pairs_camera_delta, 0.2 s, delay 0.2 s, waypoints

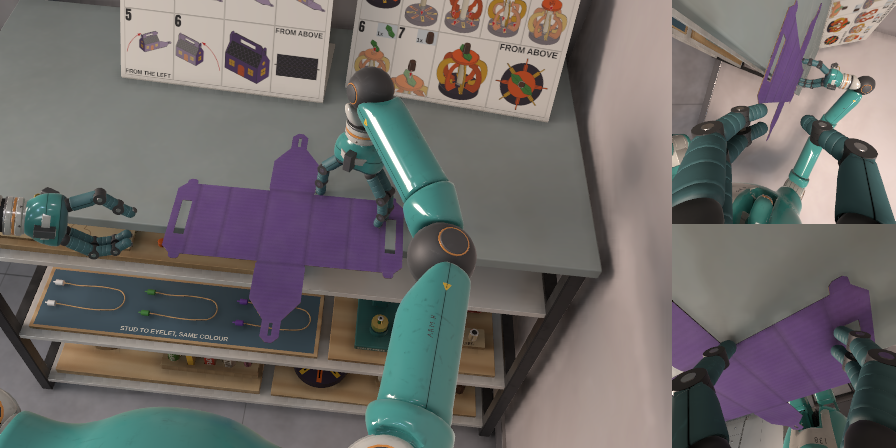R 27 -39 1234, -11 72 68, 85 42 -30, 108, tips 0 -63 146, 12 62 146, -12 62 146. L -344 3 1124, 93 9 36, 29 -80 -53, 36, tips 0 27 145, 12 -26 147, -12 -26 147. Base. Camera 970, 5 -61 -79

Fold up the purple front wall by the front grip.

R: position x=-1 y=+1 z=+0 rotation rx=-0.3 ry=+0.5 rz=-0.3 grip=+4 thumb thumb_x=+0 thumb_y=-5 thumb_z=+0 index index_x=+0 index_y=+1 index_z=+1 middle middle_x=+0 middle_y=+3 middle_z=+0 | L: position x=+3 y=+1 z=+3 rotation rx=-0.3 ry=-0.1 rz=+0.4 grip=-1 thumb thumb_x=+0 thumb_y=+0 thumb_z=+0 index index_x=+0 index_y=+0 index_z=+0 middle middle_x=+0 middle_y=+0 middle_z=+0 | base forward=+0 left=+0 turn_left=+0.0
